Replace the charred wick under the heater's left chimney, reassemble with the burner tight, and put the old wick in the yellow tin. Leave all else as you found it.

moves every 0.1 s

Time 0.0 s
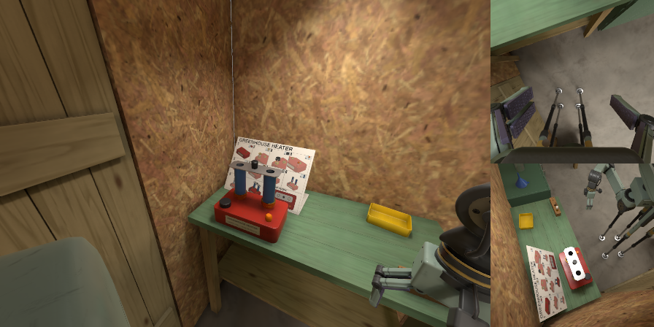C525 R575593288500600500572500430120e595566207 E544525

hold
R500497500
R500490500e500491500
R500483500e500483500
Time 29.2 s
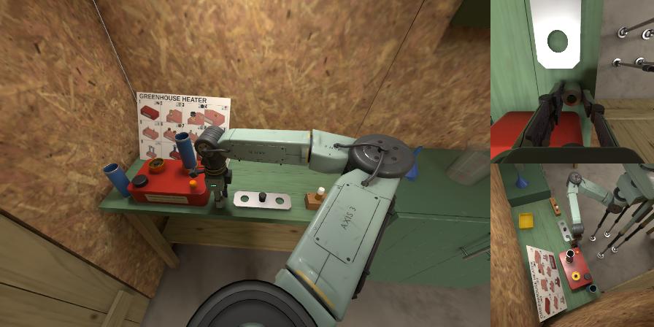C543 R479630344500600500492500400036e562559311 E505543

hold
hold
hold
R500490500
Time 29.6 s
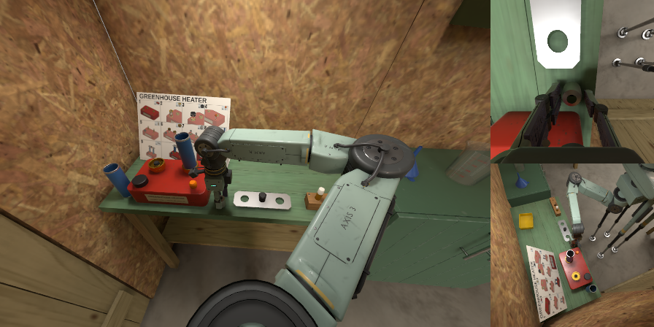C543 R479629344500600500492500400042e562559311 E505543

R500478500500501500500
R497467499500510500500
R493461497500521500535
R483460493499532500500e487482504
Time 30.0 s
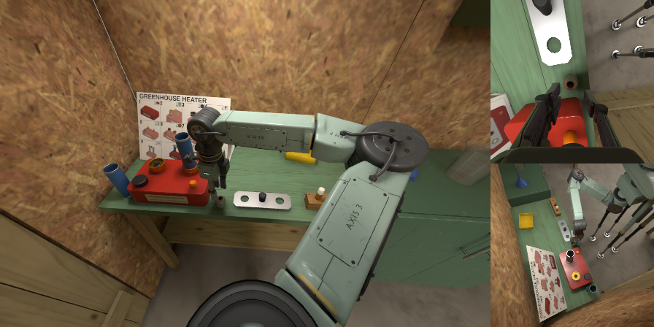C543 R477614343500600501470501405043e561551309 E505543

R472462489499540500500e481494514
R464467488500546500500e473492518
R458472490500550500500e466492521
R456479495500550500500e462495523
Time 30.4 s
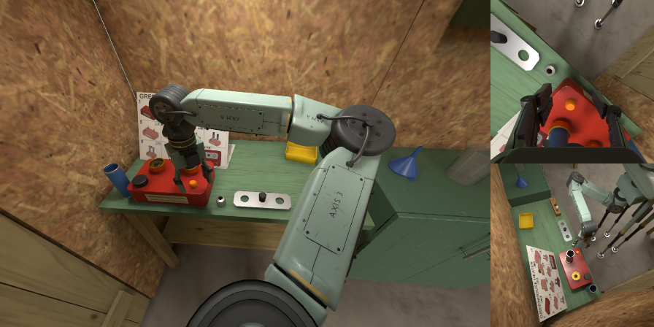C543 R460600339500600500415500447074e550547316 E505543

R456485502499550500500e459495522
R457490510500550500500e458500521
R458493516500551500500e458498517
R460496523500551501500e459500515
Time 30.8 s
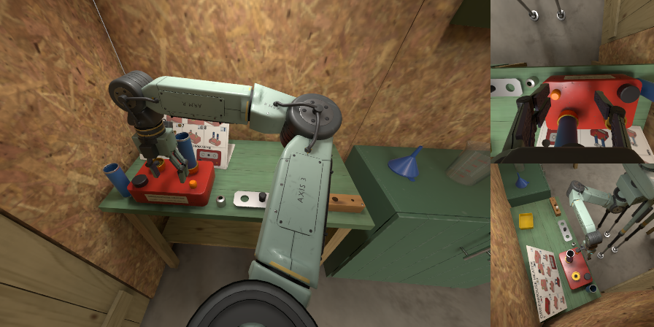C543 R442596344501600499402501520077e532546325 E505543

R462498529501551501500e460502513
R464502534501551500500e460501510
R466504538501550500500
R468507541501547500500
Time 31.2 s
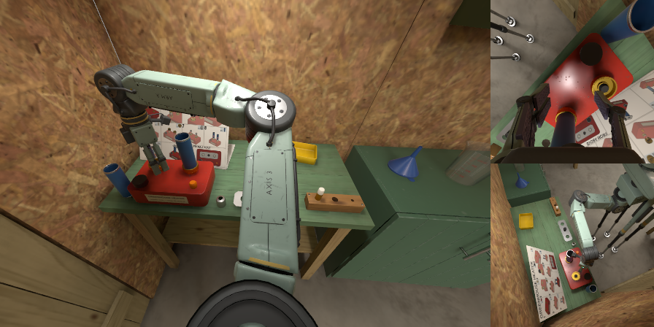C543 R428597356501600499435501576076e513546329 E505543

R471510541501542501500
R477513535502533501500
R486515524502523500500
R494513513501512500500
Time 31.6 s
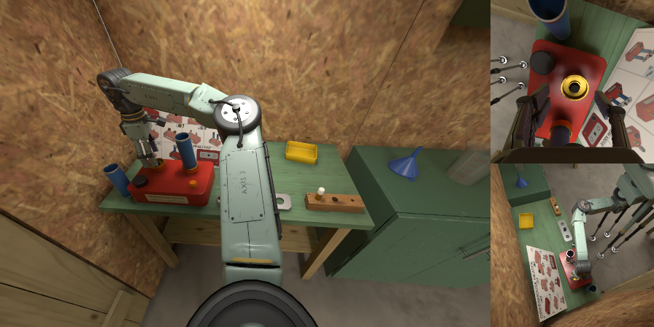C543 R417603371501600499483501599077e498548331 E505543

R498510505501504501500
R500505501501501501500
hold
R501501501
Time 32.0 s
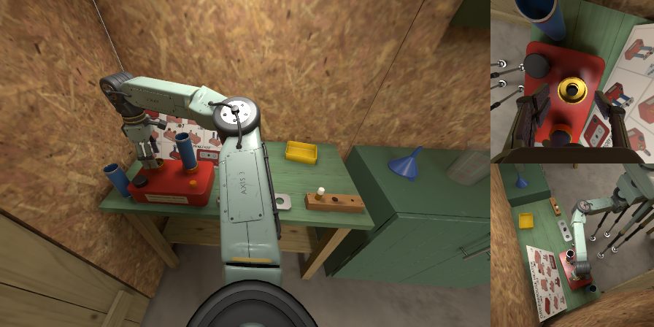C543 R417604372500600500485500599077e498549331 E505543

hold
hold
hold
R500510500500500500491
R501520500
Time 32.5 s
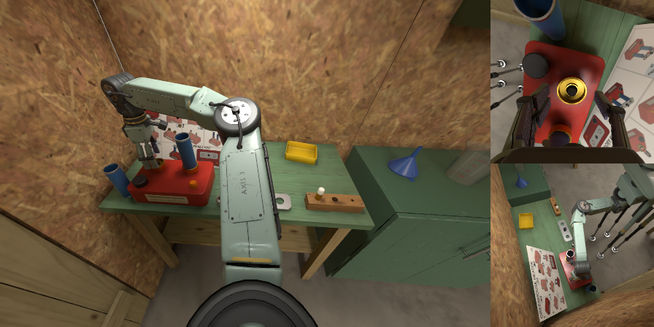C543 R417606372500600500485500599075e498550332 E505543

R501520500
R500514500
R500507500
R500503500
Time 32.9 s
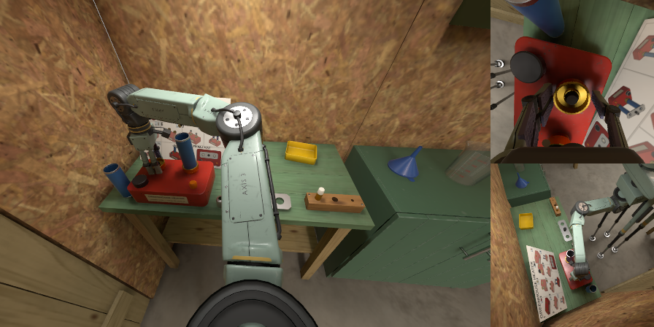C543 R417613372500600500485500599068e499553333 E505543

hold
R500500499500500500480
hold
hold
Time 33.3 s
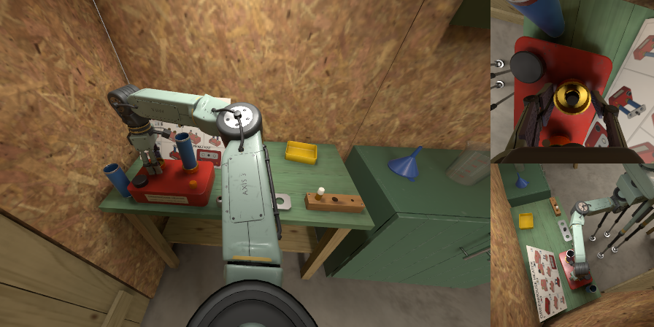C543 R418613372500600500485500599061e499553333 E505543

hold
hold
hold
hold
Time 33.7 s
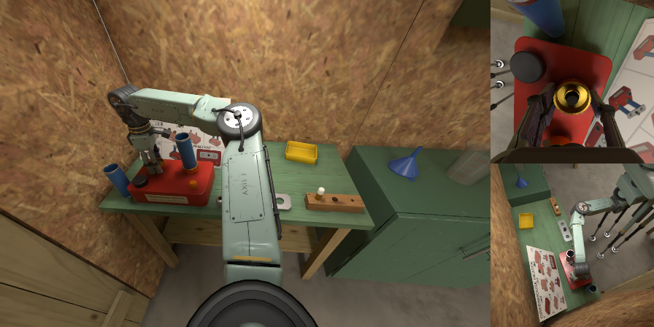C543 R418613372500600500485500599057e499553332 E505543

hold
hold
hold
R499500500500490500500
R499500500500478500500
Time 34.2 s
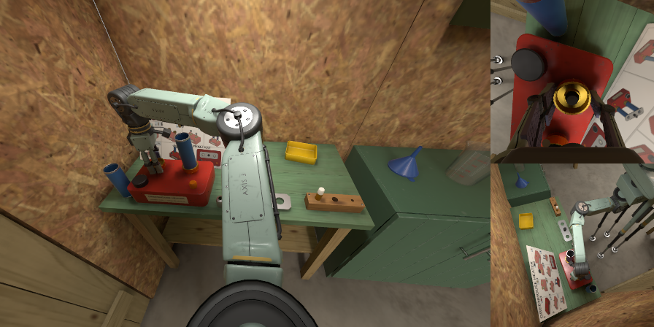C543 R417613372500600500475500597057e499553333 E505543

R500500500500464500500
R500500500500452500500
R500500500500447500500
R500500500500447500500
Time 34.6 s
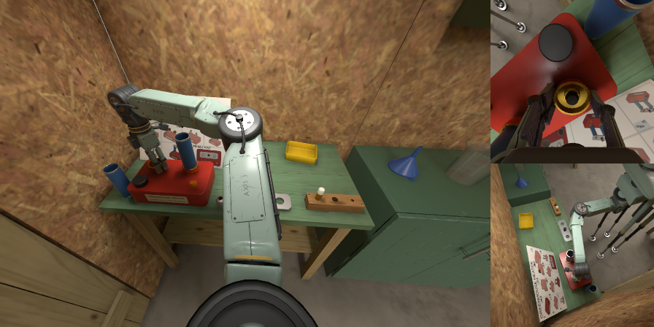C543 R417613372500600500418500558057e499555333 E505543

R500500500500448500500
R500500499500449500500
R500500499500448500500
R501500499500447500500
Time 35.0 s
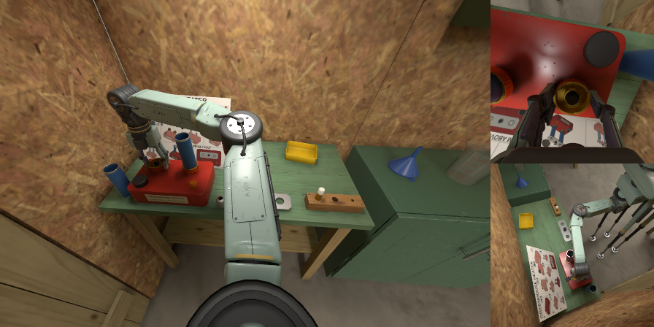C543 R417613372500600500401500483057e499558334 E505543

R501500499500448500500
R501500499500447500500
R501500499500448500500
R502500499500447500500
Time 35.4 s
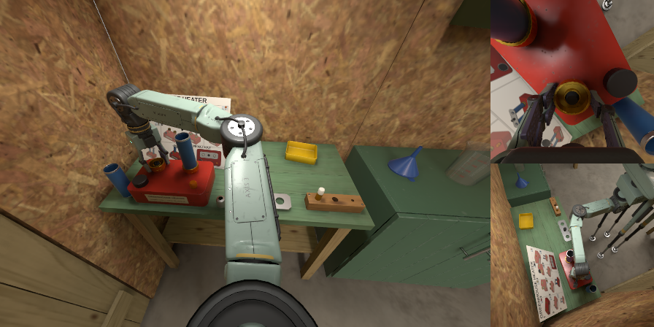C543 R417613372500600500443500418057e499560334 E505543

R502500500500448500500
R502500500500448500500
R502500500500448500500
R502500500500447500500
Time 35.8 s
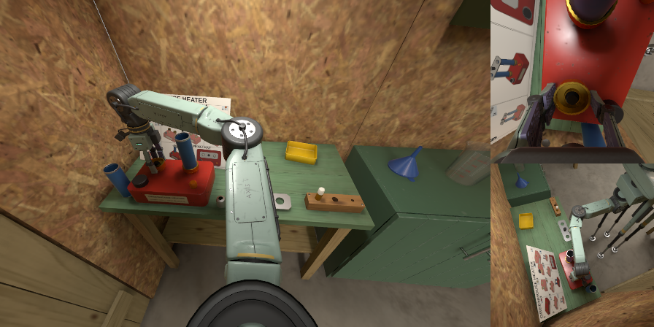C543 R417612372500600500519500402057e499562335 E505543

R502500501500447500500
R502500501500448500500
R502500501500447500500
R502500502500447500500
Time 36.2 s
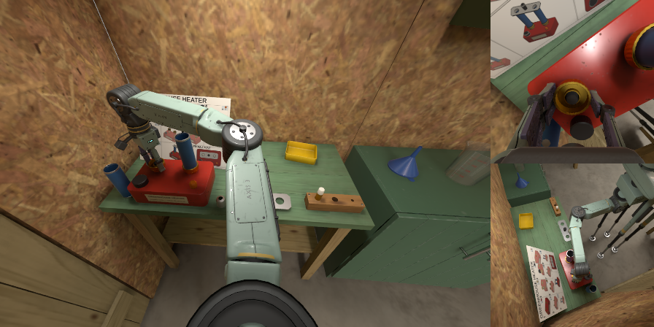C543 R417612371500600500584500445057e499564335 E505543

R502500502500448500500
R502500502500449500500
R501500502500447500500
R501500502500448500500
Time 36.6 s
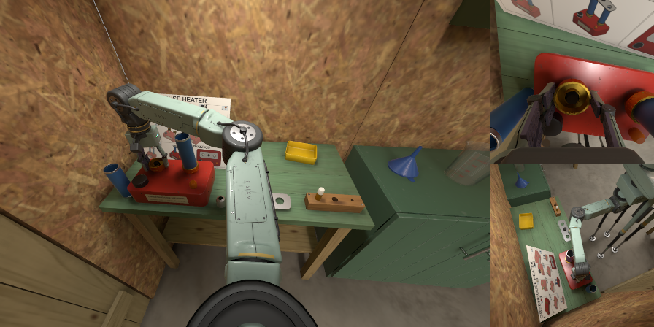C543 R417612371500600500598500521057e499565336 E505543

R501500502500448500500
R501500502500452500500
R500500502500469500500
hold
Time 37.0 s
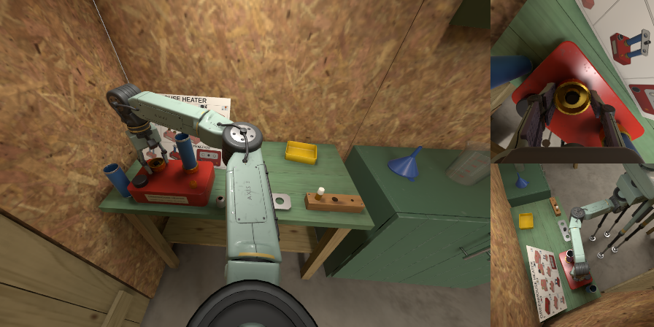C543 R417612372500600500572500570057e499566336 E505543

hold
R500500502500500500500
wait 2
R500500500500500500500
hold
